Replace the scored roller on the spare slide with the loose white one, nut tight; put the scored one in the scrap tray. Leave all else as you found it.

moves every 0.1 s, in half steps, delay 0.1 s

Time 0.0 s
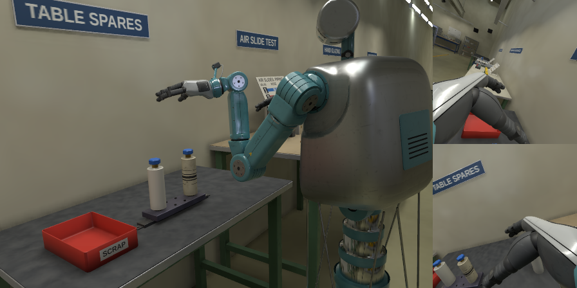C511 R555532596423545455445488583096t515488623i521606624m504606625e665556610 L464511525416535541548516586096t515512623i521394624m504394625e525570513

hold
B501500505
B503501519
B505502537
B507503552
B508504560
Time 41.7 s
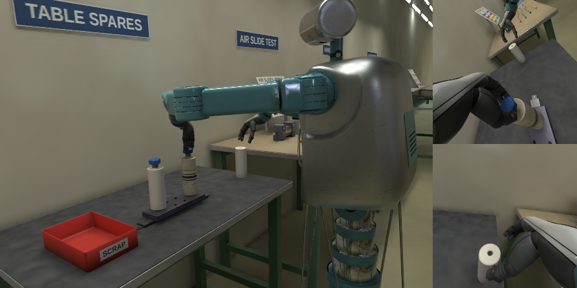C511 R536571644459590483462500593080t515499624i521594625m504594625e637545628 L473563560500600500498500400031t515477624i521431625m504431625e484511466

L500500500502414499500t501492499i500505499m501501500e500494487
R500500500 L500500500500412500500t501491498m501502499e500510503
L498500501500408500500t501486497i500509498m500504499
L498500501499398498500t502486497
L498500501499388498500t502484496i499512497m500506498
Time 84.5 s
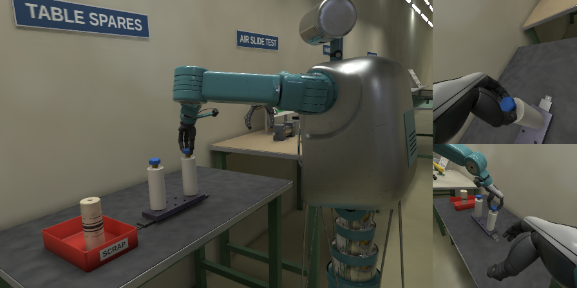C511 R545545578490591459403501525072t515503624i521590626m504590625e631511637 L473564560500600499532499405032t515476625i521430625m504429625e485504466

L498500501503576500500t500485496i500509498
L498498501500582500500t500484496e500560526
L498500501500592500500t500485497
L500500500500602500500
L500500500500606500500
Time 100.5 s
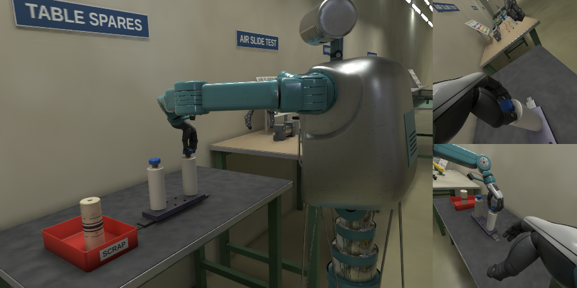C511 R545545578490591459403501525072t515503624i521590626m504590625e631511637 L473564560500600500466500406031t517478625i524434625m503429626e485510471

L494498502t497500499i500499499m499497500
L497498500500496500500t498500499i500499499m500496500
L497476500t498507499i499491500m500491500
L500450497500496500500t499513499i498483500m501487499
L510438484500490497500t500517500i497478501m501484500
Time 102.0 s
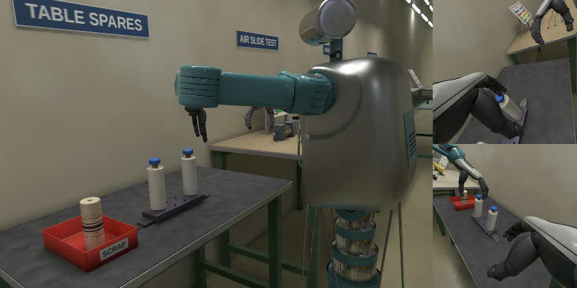C511 R545545578490591459403501525072t515503624i521590626m504590625e631511637 L490546533516598511525507403080t515501624i521406625m504405625e493503432

L519494467502480493500
L509496483501490494500
hold
L500500500
hold
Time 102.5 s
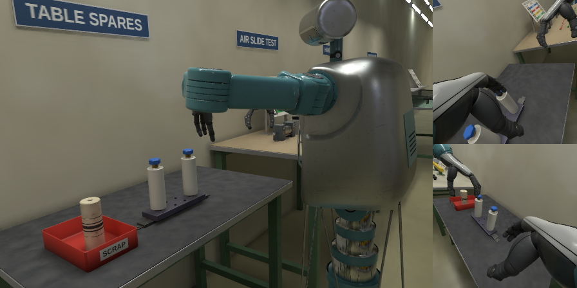C511 R545545578490591459403501525072t515503624i521590626m504590625e631511637 L493545528518597514534507406080t515501624i521406625m504405625e496504426

hold
hold
hold
L499504498
hold
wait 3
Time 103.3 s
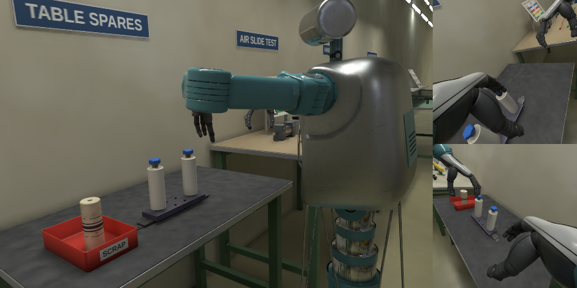C511 R545545578490591459403501525072t515503624i521590626m504590625e631511637 L492545528518597514534507406080t515501624i521406625m504405625e496504426

hold
hold
hold
hold
hold
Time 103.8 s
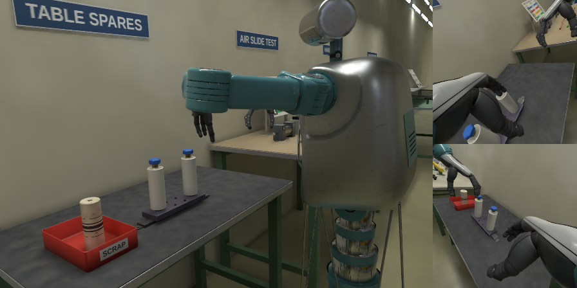C511 R545545578490591459403501525072t515503624i521590626m504590625e631511637 L493545528518597514534507406080t515501624i521406625m504405625e496504426

hold
hold
hold
hold
hold
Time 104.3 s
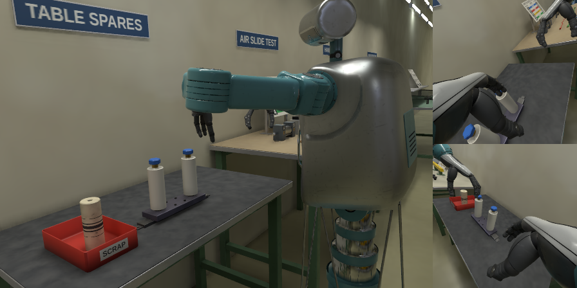C511 R545545578490591459403501525072t515503624i521590626m504590625e631511637 L493545528518597514534507406080t515501624i521406625m504405625e496504426

done
